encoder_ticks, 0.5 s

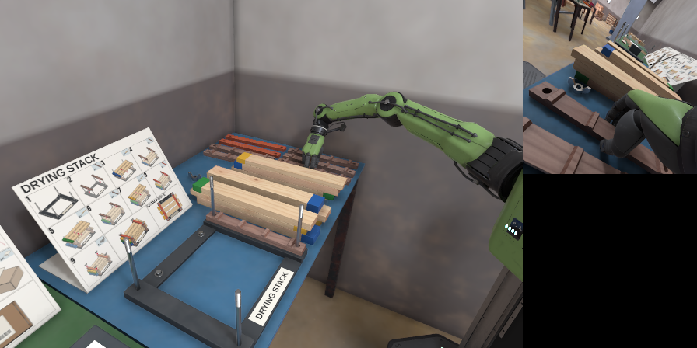R joints -55 107 40 80 66, 368 -630 15, 0 1 -100, 64 77 1, 26, tips 15 25 124, 24 66 125, 6 67 125, -10 40 60. Torso joints 526. Base. Camera 742 410 609, -14 -86 -50, -99 15 3
1421,3261,2500,2953,2795,26,15,25,124,24,66,125,6,67,125,-10,40,60,526,0,0,2048

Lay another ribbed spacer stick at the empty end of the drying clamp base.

1422,3261,2501,2953,2795,11,17,47,118,23,55,122,6,56,121,-10,41,57,537,0,0,2048
